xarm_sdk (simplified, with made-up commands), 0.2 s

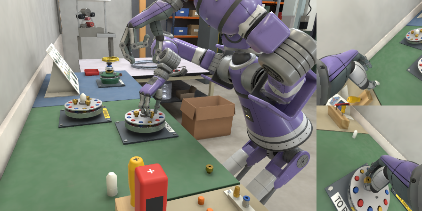R 463 -41 93, 0 0 -100, 91 42 0, 24, tips 15 27 124, 24 66 126, 6 67 125, -10 40 66. L 556 203 342, 0 0 -100, -98 19 0, 44, tips 15 -17 124, 24 -76 126, 6 -76 125, -10 -40 66. Base. Camera 702 800 436, -28 -90 -34, -96 29 2
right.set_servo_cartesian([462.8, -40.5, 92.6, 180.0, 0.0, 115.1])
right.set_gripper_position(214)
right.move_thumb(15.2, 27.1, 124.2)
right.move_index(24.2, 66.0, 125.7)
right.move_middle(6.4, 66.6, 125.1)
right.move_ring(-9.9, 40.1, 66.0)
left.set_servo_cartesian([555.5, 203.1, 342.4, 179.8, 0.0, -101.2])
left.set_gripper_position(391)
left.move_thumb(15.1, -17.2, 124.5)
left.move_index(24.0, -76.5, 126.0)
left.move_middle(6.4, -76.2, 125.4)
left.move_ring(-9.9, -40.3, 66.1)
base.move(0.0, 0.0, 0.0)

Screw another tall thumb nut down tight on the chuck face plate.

right.set_servo_cartesian([463.0, -40.5, 90.5, 180.2, -0.1, 113.1])
right.set_gripper_position(15)
right.move_thumb(15.2, 34.6, 124.2)
right.move_index(24.2, 60.1, 125.7)
right.move_middle(6.4, 58.7, 125.0)
right.move_ring(-9.9, 39.8, 65.9)
left.set_servo_cartesian([555.6, 203.3, 342.4, 179.8, 0.0, -101.2])
left.set_gripper_position(392)
left.move_middle(6.4, -76.0, 125.4)
left.move_ring(-9.9, -40.3, 66.2)
base.move(0.0, -0.1, 0.0)
